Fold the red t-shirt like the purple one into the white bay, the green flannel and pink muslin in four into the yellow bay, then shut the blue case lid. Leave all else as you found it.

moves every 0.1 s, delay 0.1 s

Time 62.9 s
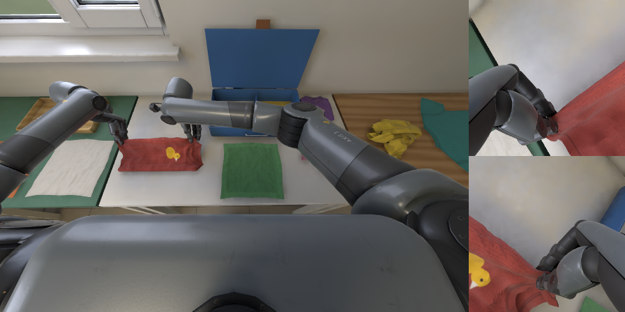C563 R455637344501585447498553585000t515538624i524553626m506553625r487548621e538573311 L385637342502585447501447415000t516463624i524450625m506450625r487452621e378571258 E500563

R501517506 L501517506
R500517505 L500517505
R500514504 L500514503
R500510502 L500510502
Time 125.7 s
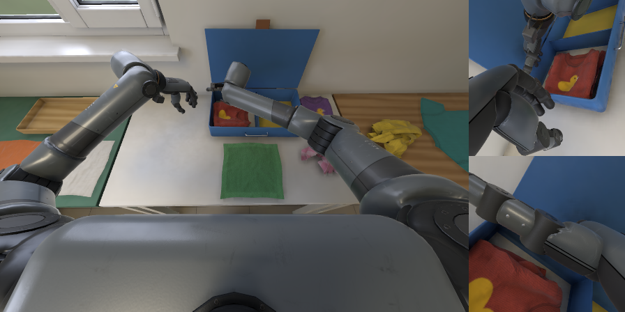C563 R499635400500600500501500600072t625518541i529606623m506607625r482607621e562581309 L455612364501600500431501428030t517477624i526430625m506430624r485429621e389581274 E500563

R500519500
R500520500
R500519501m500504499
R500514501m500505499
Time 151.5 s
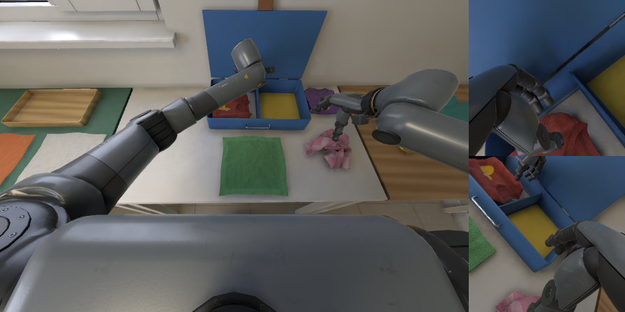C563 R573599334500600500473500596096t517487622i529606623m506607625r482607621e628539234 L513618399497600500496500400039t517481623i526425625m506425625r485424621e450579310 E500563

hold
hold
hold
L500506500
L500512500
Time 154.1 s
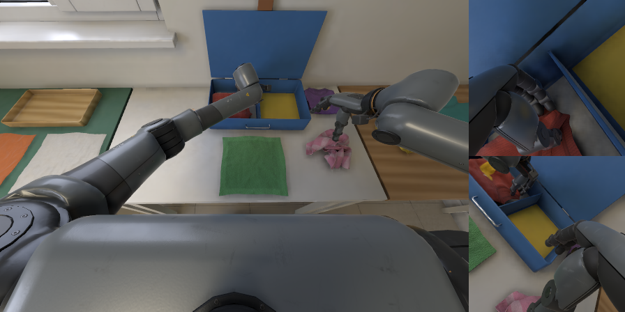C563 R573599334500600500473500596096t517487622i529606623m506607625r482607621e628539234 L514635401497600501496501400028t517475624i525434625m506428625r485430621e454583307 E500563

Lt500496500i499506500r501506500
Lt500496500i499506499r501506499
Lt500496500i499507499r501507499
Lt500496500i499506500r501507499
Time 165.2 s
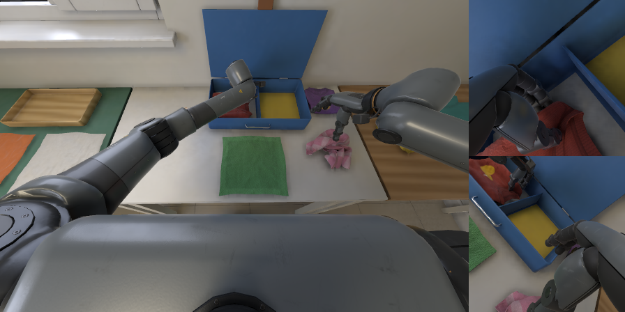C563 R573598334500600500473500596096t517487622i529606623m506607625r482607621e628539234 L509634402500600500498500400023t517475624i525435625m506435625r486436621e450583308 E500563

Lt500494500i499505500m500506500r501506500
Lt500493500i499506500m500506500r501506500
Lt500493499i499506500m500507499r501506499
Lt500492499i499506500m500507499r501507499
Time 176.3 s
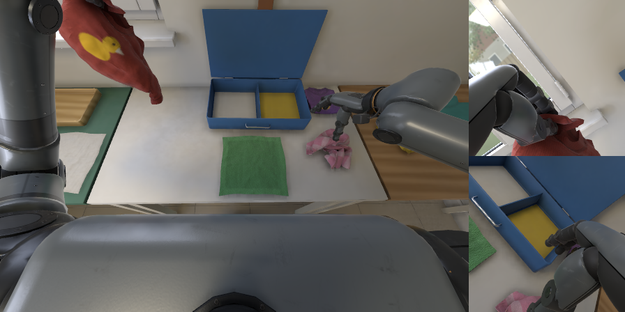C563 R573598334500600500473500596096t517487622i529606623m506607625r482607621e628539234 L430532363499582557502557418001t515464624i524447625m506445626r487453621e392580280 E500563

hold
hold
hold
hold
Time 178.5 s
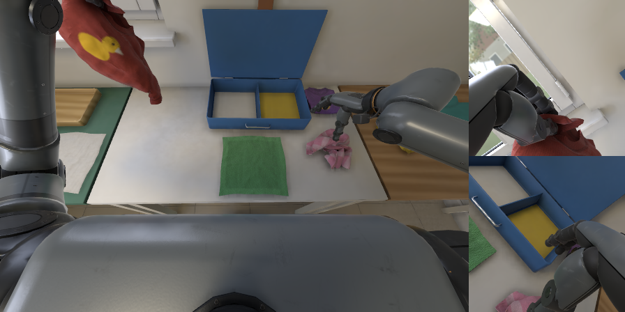C563 R573598334500600500473500596096t517487622i529606623m506607625r482607621e628539234 L429532363498582557503557418001t515464624i524447625m506445626r487453621e391580280 E500563

L481501510498486499500
L479502510498485499500
L479502510498484499500
L479502509498484499500
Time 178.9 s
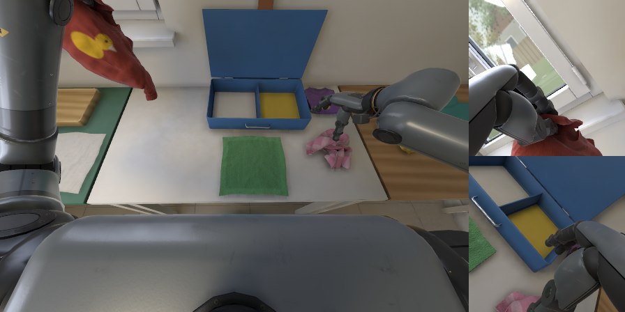C563 R573598334500600500473500596096t517487622i529606623m506607625r482607621e628539234 L421533367488584554520555419001t515464624i524447625m506445626r487453621e390576282 E500563

L479503508498485499500
L479504508497485499500
L479505507497485500500e498489504
L479506506498484500500
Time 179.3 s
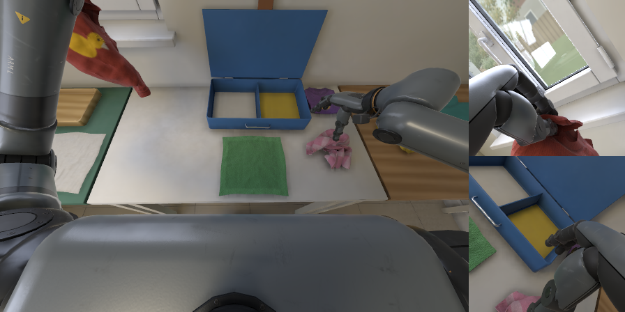C563 R573598334500600500473500596096t517487622i529606623m506607625r482607621e628539234 L412534371478586546539551424001t514464624i524448625m506445626r487453621e390573285 E500563

L479506506498485499500
L479506505498485499500
L479506504498485499500
L479509504498486499500
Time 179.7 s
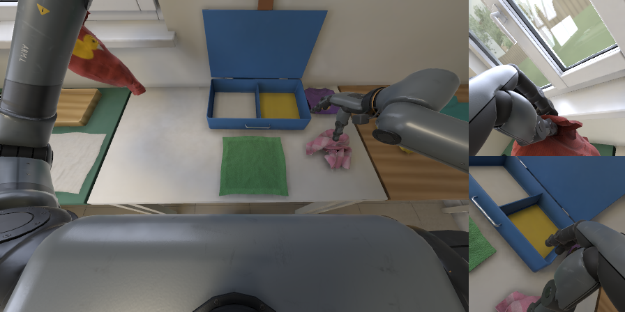C563 R573598334500600500473500596096t517487622i529606623m506607625r482607621e628539234 L402537373469588537557548433001t514464624i524448625m506445626r487453621e390569287 E500563

L478511503498488499500
L478515502499489499500
L478520502499490499500
L478524502499490499500m500513493
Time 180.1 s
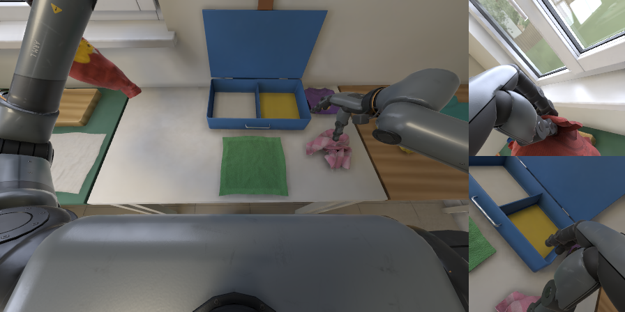C563 R573598334500600500473500596096t517487622i529606623m506607625r482607621e628539234 L392542374465589529570545445001t514464624i524448625m506445626r487453621e391569287 E500563

L479525502499490499500e497505493
L483521501499492499500
L488515500499494499500
L494508500
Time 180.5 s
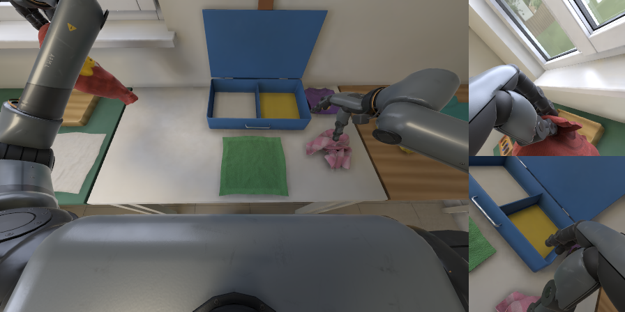C563 R574598334500600500473500596096t517487622i529606623m506607625r482607621e628539234 L383552375463590522578543454001t514464624i524448625m506445626r487453621e390571285 E500563

hold
hold
hold
hold
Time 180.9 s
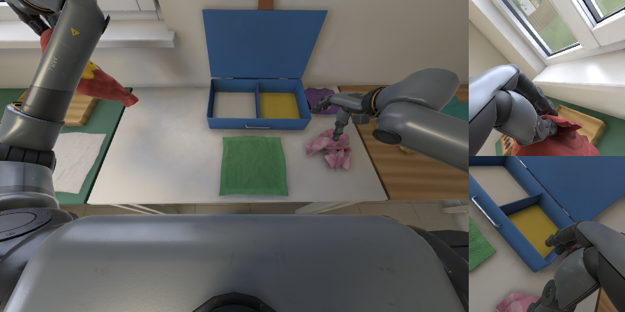C563 R573598334500600500473500596096t517487622i529606623m506607625r482607621e628539234 L381555375463591521579542456001t514464624i524448625m506445626r487453621e390572284 E500563

hold
hold
hold
hold
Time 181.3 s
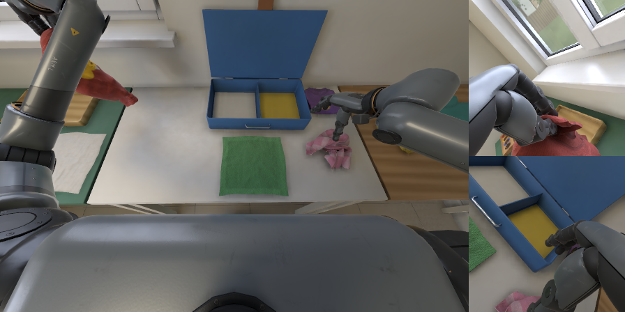C563 R573598334500600500473500596096t517487622i529606623m506607625r482607621e628539234 L381555375463591521579542456001t514464624i524448625m506445626r487453621e390572284 E500563

hold
hold
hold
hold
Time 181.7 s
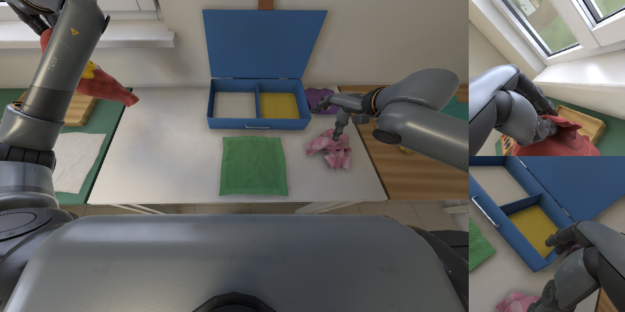C563 R573598334500600500473500596096t517487622i529606623m506607625r482607621e628539234 L381555375463591521579542456001t514464624i524448625m506445626r487453621e390572284 E500563

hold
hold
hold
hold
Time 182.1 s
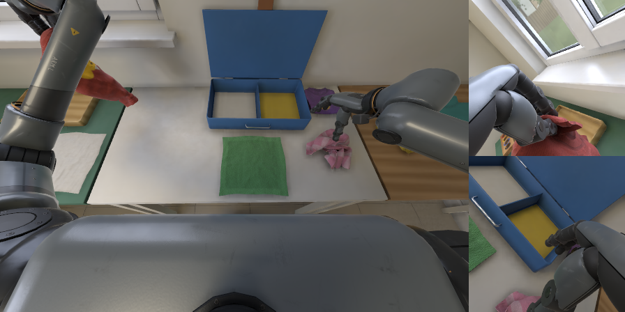C563 R573598334500600500473500596096t517487622i529606623m506607625r482607621e628539234 L381555375463591521579542456001t514464624i524448625m506445626r487453621e390572284 E500563

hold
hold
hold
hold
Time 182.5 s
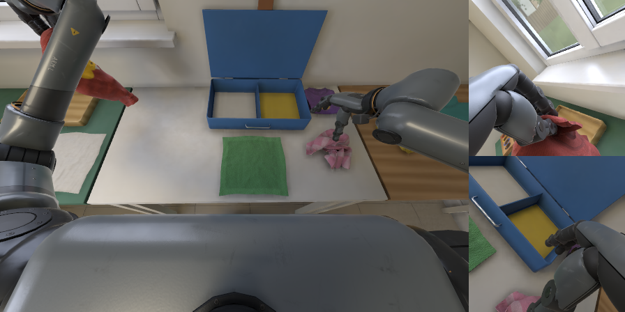C563 R573598334500600500473500596096t517487622i529606623m506607625r482607621e628539234 L381555375463591521579542456001t514464624i524448625m506445626r487453621e390572284 E500563

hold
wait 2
L501500499
L503504498
L505510496
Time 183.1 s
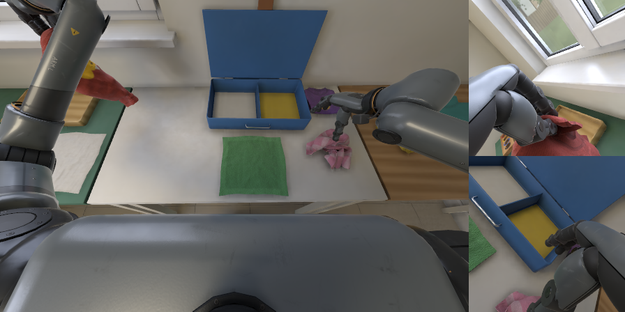C563 R573598334500600500473500596096t517487622i529606623m506607625r482607621e628539234 L382555375463591521579542456001t514464624i524448625m506445626r487453621e390572284 E500563

L508516493
L510519491
L512521491
L513520490
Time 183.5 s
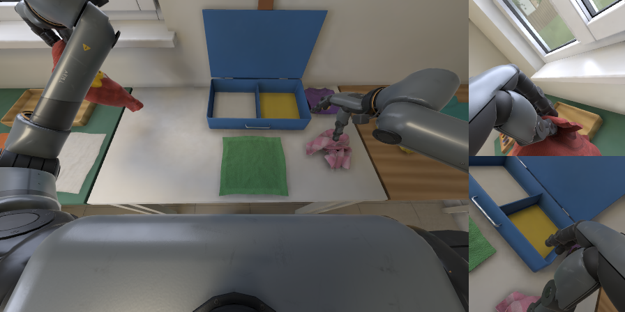C563 R573598334500600500473500596096t517487622i529606623m506607625r482607621e628539234 L385561372463590521579543456001t514464624i524448625m506445626r487453621e390576281 E500563

L514519490499499499500
L515519490
L515518490499500499500e501508493
L515517490
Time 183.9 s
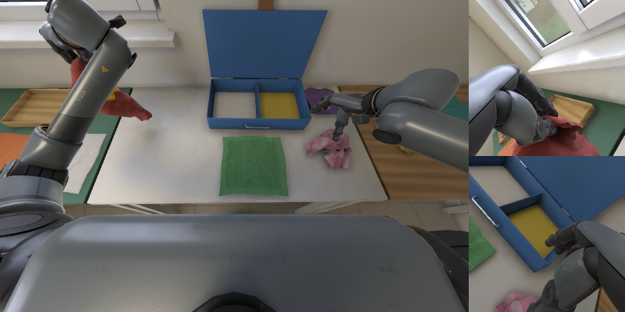C563 R573598334500600500473500596096t517487622i529606623m506607625r482607621e628539234 L391570368463591520580542456001t514464624i524448625m506445626r487453621e391582278 E500563

L516517490499500499500
L517517489
L517517489499500499500
L517517490499500498500
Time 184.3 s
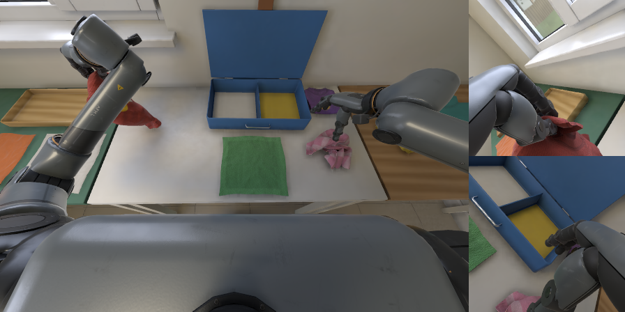C563 R574598334500600500473500596096t517487622i529606623m506607625r482607621e628539234 L398577363465591520580540456001t514464624i524448625m506445626r487453621e392586275 E500563

L517516489
L517516489e511516495
L517516489499500499500e522526495
L517516489e526529494
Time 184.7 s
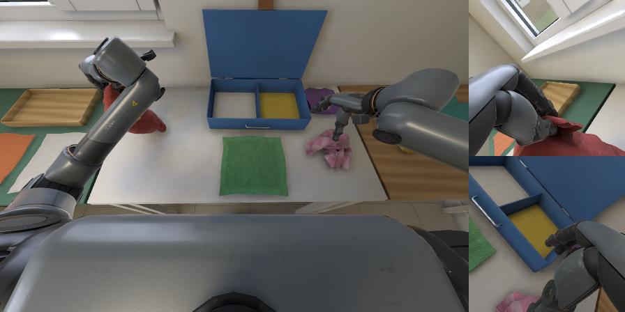C563 R574598334500600500473500596096t517487622i529606623m506607625r482607621e628539234 L406585359466592519581539455001t514464624i524448625m506445626r487453621e396592272 E500563

L517517489499500499500e524524492
L517517489e520519491
L516516489499499499500e517516491
L516517489e516515490
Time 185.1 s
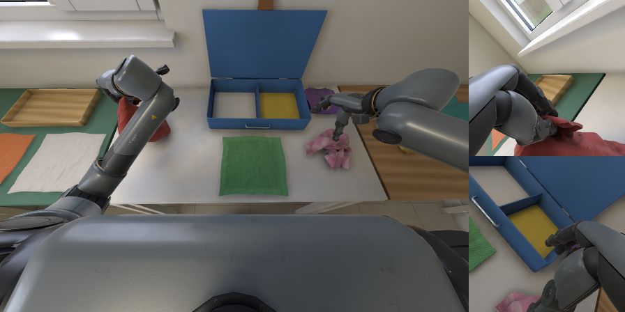C563 R573598334500600500473500596096t517487622i529606623m506607625r482607621e628539234 L413592354468593518581537455001t514464624i524448625m506445626r487453621e406602269 E500563

L516517490499500499500e514513489
L516517489e513512489
L516517489499500499500e512510489
L516516489499500498500e512509488
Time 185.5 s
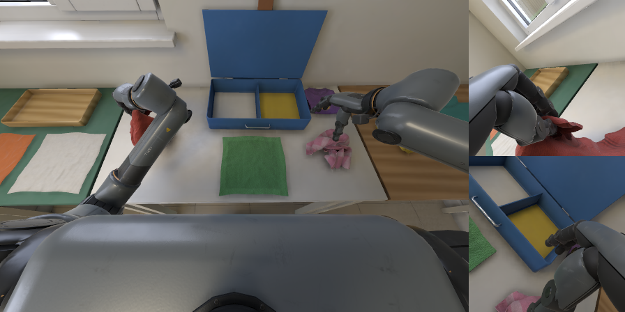C563 R573598334500600500473500596096t517487622i529606623m506607625r482607621e628539234 L420600349469594517582535455001t514464624i524448625m506445626r487453621e412608264 E500563

L517516488e516511487
L517517488499500499500e520513485
L517517488499500499500e522512484
L516516489e522511483
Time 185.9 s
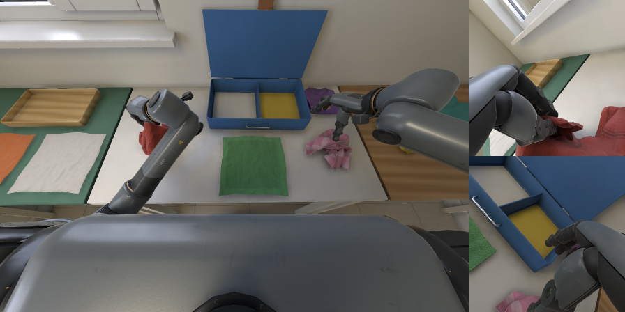C563 R574598334500600500473500596096t517487622i529606623m506607625r482607621e628539234 L428607344471594516582533454001t514464624i524448625m506445626r487453621e419613258 E500563

L516516489499500499500e523510482
L517516488499500498500e523509481
L517515488e521507481
L517515488e515505484
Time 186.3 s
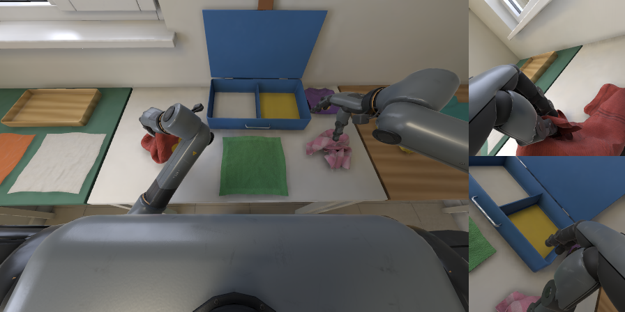C563 R573598334500600500473500596096t517487622i529606623m506607625r482607621e628539234 L435614339473595515583531454001t514464624i524448625m506445626r487453621e429618250 E500563

L517515488499500499500e511503486
L517515487499500498500e513502485
L517514487e512501485
L518514487499500499500
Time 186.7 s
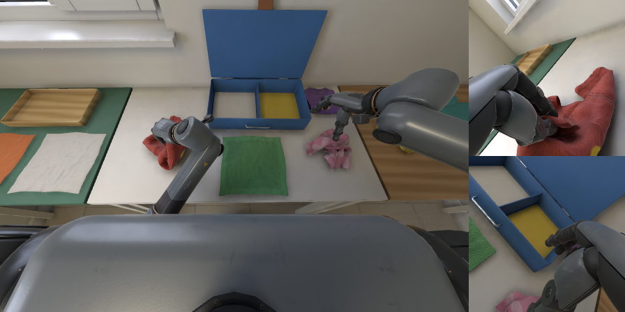C563 R573598334500600500473500596096t517487622i529606623m506607625r482607621e628539234 L443621333474595515583530454001t514464624i524448625m506445626r487453621e435619243 E500563

L517514487499500498500
L517514487
L518514488
L517514488499500499500
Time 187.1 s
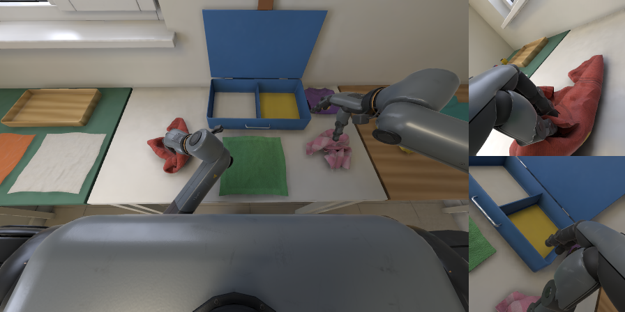C563 R573598334500600500473500596096t517487622i529606623m506607625r482607621e628539234 L451627327476596514584528453001t514464624i524448625m506445626r487453621e439619237 E500563

L514510489
L510507492499500499500
L505504496
hold
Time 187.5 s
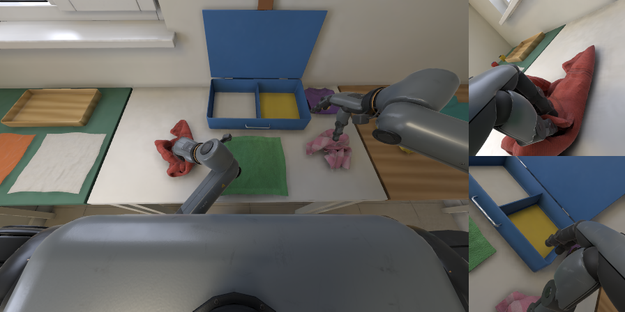C563 R573598334500600500473500596096t517487622i529606623m506607625r482607621e628539234 L457632323477596513584527453001t514464624i524448625m506445626r487453621e441619234 E500563

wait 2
L500500500t507467485
L501499500t505478491i499508495m500504496r500496500
Lt503502499i501488501m500489499r499485501
L501499499t503519500i502475501m500477500r498474500
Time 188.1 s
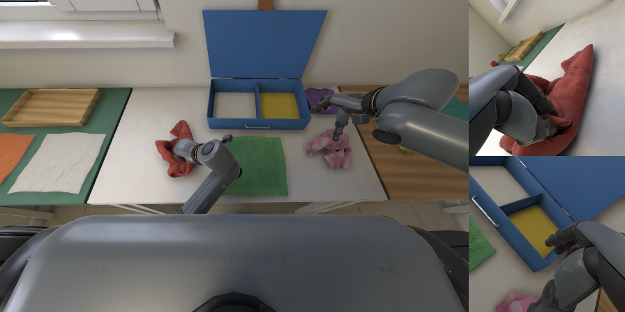C563 R573598334500600500473500596096t517487622i529606623m506607625r482607621e628539234 L457632323477597513584526453001t514464624i524448625m506445626r487452621e441619234 E500563

L501498499t502524500i502480500m500481499r498477500
Lt501520500i502483499m500486499r499487499
L500498500t500508500i501493499m500495499r499492499
Lt500501500m500499500
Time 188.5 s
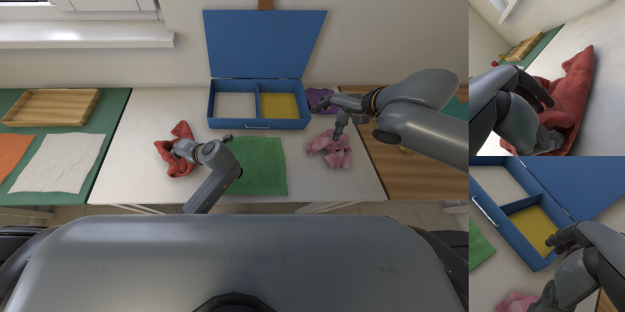C563 R573598334500600500473500596096t517487622i529606623m506607625r482607621e628539234 L458631322477597513584526453042t517483624i526426625m506424625r485426622e442619234 E500563

L501498499
hold
L501499499
L501499500
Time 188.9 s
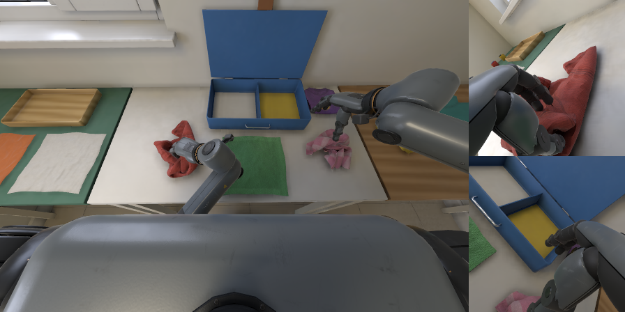C563 R573598334500600500473500596096t517487622i529606623m506607625r482607621e628539234 L458631322477597513584526453045t517484624i526422625m506422625r485422621e442619234 E500563

L501498500
hold
hold
hold
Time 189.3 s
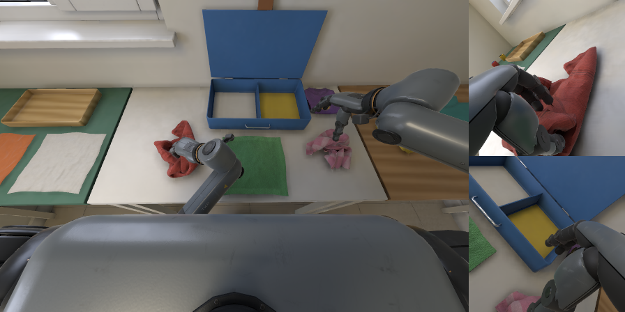C563 R573598334500600500473500596096t517487622i529606623m506607625r482607621e628539234 L458630322477597513584526453045t517484624i526422625m506422625r485422621e442619234 E500563

hold
L500495500500501499500
L500490500499501498500
L500484501499502498500
L499480501498503497500e499501509
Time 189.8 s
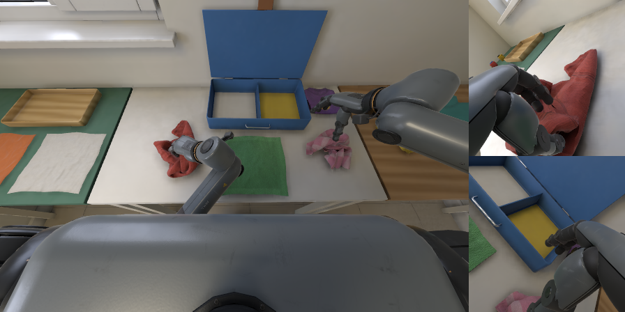C563 R573598334500600500473500596096t517487622i529606623m506607625r482607621e628539234 L459627322479597512584524452045t517484624i526422625m506422625r485422621e443619235 E500563

L499479501498504497500
L499480502498504497500
L499483501498503497500
L500488501499502498500
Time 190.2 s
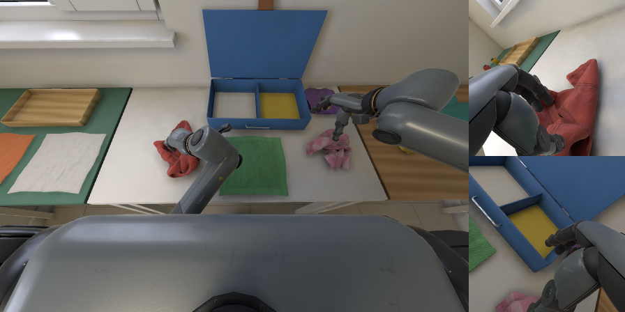C563 R573598334500600500473500596096t517487622i529606623m506607625r482607621e628539234 L458618323484598510582519446045t517484624i526422625m506422625r485422621e443620239 E500563

L500494500
L500498500
hold
hold
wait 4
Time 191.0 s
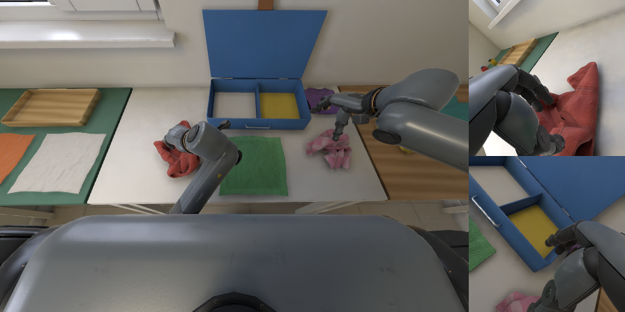C563 R573598334500600500473500596096t517487622i529606623m506607625r482607621e628539234 L459616323486598510582518445045t517484624i526422625m506422625r485422621e444620240 E500563

hold
Le512500493
Le524499485
Le529497482
Le529495482
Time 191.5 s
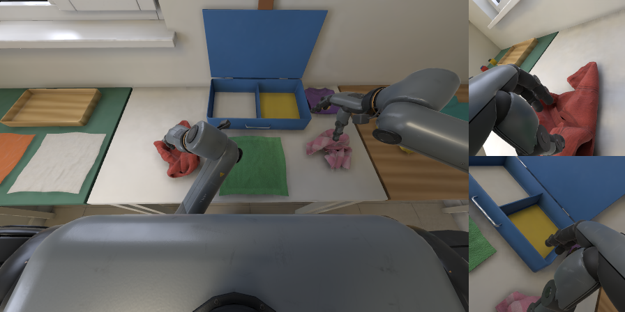C563 R573598334500600500473500596096t517487622i529606623m506607625r482607621e628539234 L458616323486598510582517445045t517484624i526422625m506422625r485422621e449619237 E500563

Le520496488
hold
hold
hold
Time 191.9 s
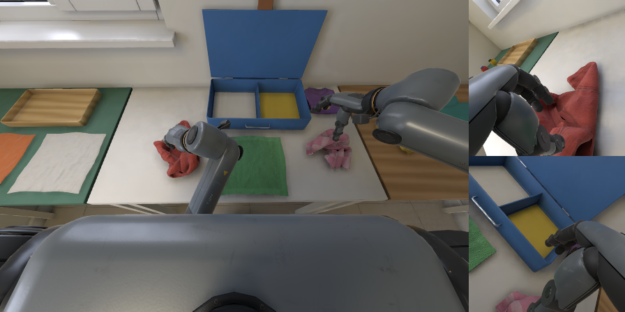C563 R573598334500600500473500596096t517487622i529606623m506607625r482607621e628539234 L458616323485598510582518445045t517484624i526422625m506422625r485422621e458618232 E500563

L500500501
L500499502502501501500
L499498504503502502500
L498498507504503502500e487502501
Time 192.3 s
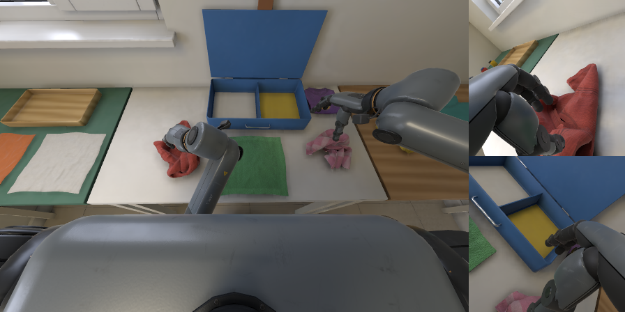C563 R573598334500600500473500596096t517487622i529606623m506607625r482607621e628539234 L458615323484598512581519445045t517484624i526422625m506422625r485422621e457618232 E500563

L497497509506504503500e482502503
L497497511508505503500e479503502
L498496513509506504500e477502503
L498494514510507505500e474501504
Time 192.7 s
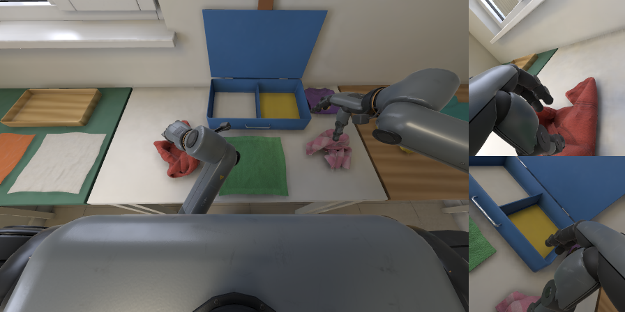C563 R574598334500600500473500596096t517487622i529606623m506607625r482607621e628539234 L457614328481596523576529442045t517484624i526422625m506422625r485422621e450619233 E500563

L499494515511508505500e470500504
L500494516511510504500e467499505
L500493517512511504500e464496506
L501492516512512505500e461494507
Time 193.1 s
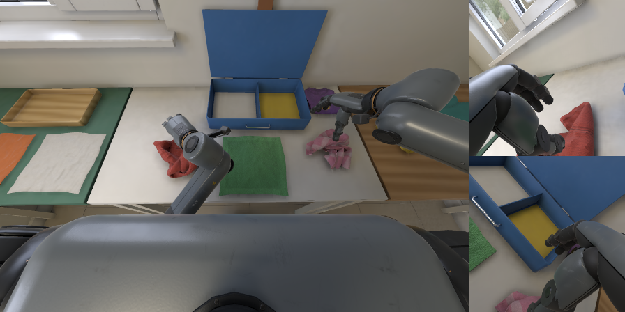C563 R573598334500600500473500596096t517487622i529606623m506607625r482607621e628539234 L457611336479589541565544438045t517484624i526422625m506422625r485422621e437619235 E500563

L503492516512513505500e458491509
L505493515512515504500e457487510
L506494514511516504500e456483510
L506495512509517504500e456479511
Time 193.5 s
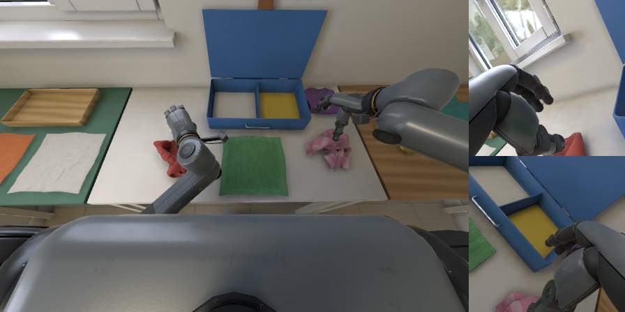C563 R573598334500600500473500596096t517487622i529606623m506607625r482607621e628539234 L459607343483578560548560436045t517484624i526422625m506422625r485422621e419615239 E500563

L506497510508518504500e456475511
L505498508506518504500e456470511
L504500506504518504500e458465512
L503503504502519503500e460461511
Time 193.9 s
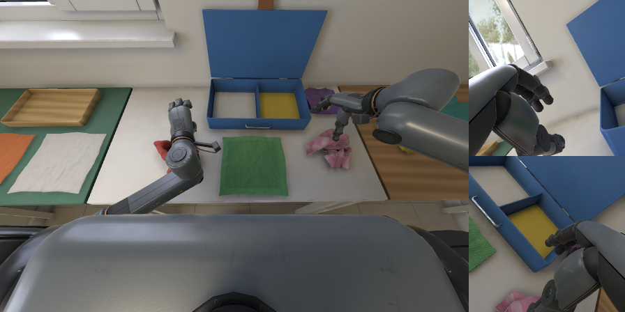C563 R573598334500600500473500596096t517487622i529606623m506607625r482607621e628540234 L462606348496570571526569433045t517484624i526422625m506422625r485422621e400604244 E500563

L501505501500518503500e462457510
L498507498498517504500e466454509
L494508497496516504500e469449509
L489509495493515504500e474446506
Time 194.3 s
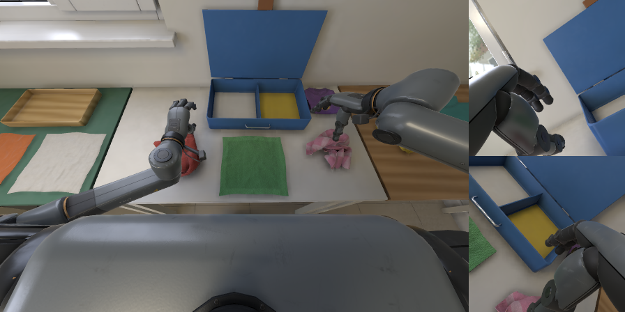C563 R574598334500600500473500596096t517487622i529606623m506607625r482607621e628539234 L462609348511571569503570428045t517484624i526422625m506422625r485422621e384586249 E500563

L485509493491513504500e479445503
L481509492490511504500e484444502
L477508491489509504500e488443499
L474506490488507504500e493442497
